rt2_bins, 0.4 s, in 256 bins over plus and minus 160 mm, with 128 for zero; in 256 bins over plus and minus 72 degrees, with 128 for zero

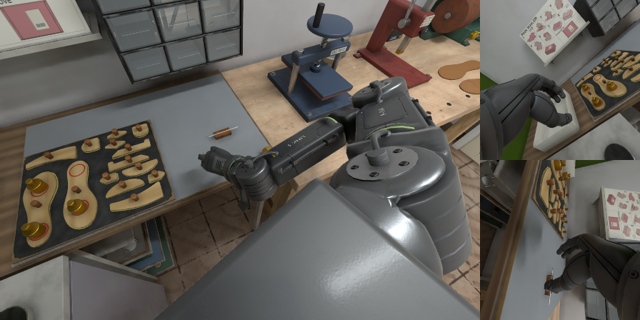R 401 -217 89, 48 -45 -75, 77 63 12, 55, tips 12 5 105, 20 72 106, 5 73 105, -9 34 56, -18 33 50. L 400 339 282, 33 -9 -94, -91 24 -34, 30, tips 13 -18 105, 20 -61 106, 6 -61 106, -8 -34 55, -18 -33 50. Base. Head -40 56. Camera 106 -45 601, 43 -36 -83, -64 -77 0

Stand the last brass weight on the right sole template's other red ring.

0 94 52 118 118 117 122 82 128 128 128 128 128 128 128 128 128 128 128 128 128 128 128 128 128 128 128 128 128 159 128 128 128 128 128 128 128 128 128 128 128 128 128 128 128 128 128 128 128 128
